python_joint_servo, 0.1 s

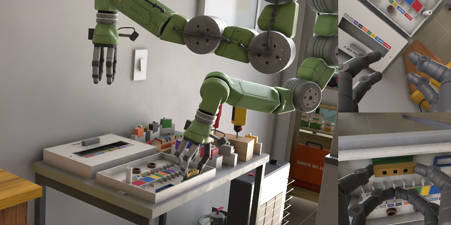R joints -61 -8 29 80 139 107 117, 314 164 879, 20 13 -97, 1 99 13, 54, tips 18 -34 147, 18 35 146, -18 6 139, -18 -5 138. L joints 14 0 87 30 110 160 42, 525 309 1127, 0 0 -100, -60 80 0, 39, tips 18 27 146, 18 -28 147, -18 -28 147, -18 28 147. Torso joints 828. Base. Camera -369 1241 1313, 57 -80 -21, -80 -59 8
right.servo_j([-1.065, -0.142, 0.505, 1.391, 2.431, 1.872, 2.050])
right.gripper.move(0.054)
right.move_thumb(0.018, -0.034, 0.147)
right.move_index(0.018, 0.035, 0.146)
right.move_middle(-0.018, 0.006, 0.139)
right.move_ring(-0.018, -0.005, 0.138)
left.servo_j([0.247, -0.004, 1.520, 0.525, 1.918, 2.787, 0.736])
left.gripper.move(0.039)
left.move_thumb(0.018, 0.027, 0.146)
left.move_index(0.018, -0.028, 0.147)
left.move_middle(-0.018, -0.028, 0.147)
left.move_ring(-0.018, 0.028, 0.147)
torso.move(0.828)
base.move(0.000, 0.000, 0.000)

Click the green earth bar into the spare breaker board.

right.servo_j([-1.066, -0.137, 0.486, 1.381, 2.446, 1.841, 2.069])
right.gripper.move(0.039)
right.move_thumb(0.018, -0.005, 0.138)
right.move_index(0.018, -0.005, 0.133)
right.move_middle(-0.018, -0.001, 0.137)
right.move_ring(-0.018, 0.001, 0.137)
left.servo_j([0.248, 0.000, 1.517, 0.524, 1.919, 2.786, 0.736])
left.gripper.move(0.038)
left.move_thumb(0.018, 0.026, 0.146)
left.move_index(0.018, -0.027, 0.146)
left.move_middle(-0.018, -0.027, 0.146)
left.move_ring(-0.018, 0.027, 0.146)
